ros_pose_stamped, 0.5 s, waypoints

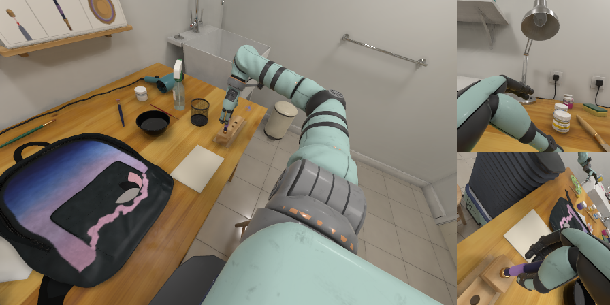R 390 -519 133, 7 -14 -99, -16 97 -15, 23, tips 13 22 104, 20 57 105, 5 57 105. L 339 452 118, 74 -52 -43, -67 -62 -41, 81, tips 13 10 103, 18 -89 104, 3 -89 105. Base. Head -55 43. Camera 146 -63 534, 26 -60 -75, -80 -57 18
right_pose: {position: {x: 0.3895, y: -0.5188, z: 0.1327}, orientation: {x: -0.085, y: 0.993, z: -0.074, w: 0.030}}
right_gripper: {position: 0.0228}
right_thumb: {thumb_x: 0.0132, thumb_y: 0.0217, thumb_z: 0.1042}
right_index: {index_x: 0.0204, index_y: 0.0571, index_z: 0.1051}
right_middle: {middle_x: 0.0048, middle_y: 0.0571, middle_z: 0.1046}
left_pose: {position: {x: 0.3390, y: 0.4523, z: 0.1177}, orientation: {x: 0.724, y: -0.435, z: 0.533, w: 0.039}}
left_gripper: {position: 0.0806}
left_thumb: {thumb_x: 0.0127, thumb_y: 0.0103, thumb_z: 0.1033}
left_index: {index_x: 0.0178, index_y: -0.0890, index_z: 0.1043}
left_middle: {middle_x: 0.0034, middle_y: -0.0895, middle_z: 0.1053}
base: {forward: 0.0000, left: 0.0000, turn_left: 0.000}
head: {pan: -0.960, tilt: 0.749}

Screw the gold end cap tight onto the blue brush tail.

right_pose: {position: {x: 0.3888, y: -0.5217, z: 0.1156}, orientation: {x: -0.081, y: 0.994, z: -0.072, w: 0.025}}
right_thumb: {thumb_x: 0.0124, thumb_y: 0.0217, thumb_z: 0.1042}
right_index: {index_x: 0.0204, index_y: 0.0571, index_z: 0.1050}
right_middle: {middle_x: 0.0058, middle_y: 0.0571, middle_z: 0.1056}
left_pose: {position: {x: 0.3405, y: 0.4503, z: 0.1187}, orientation: {x: 0.724, y: -0.436, z: 0.533, w: 0.038}}
base: {forward: 0.0005, left: -0.0001, turn_left: 0.000}
head: {pan: -0.945, tilt: 0.745}
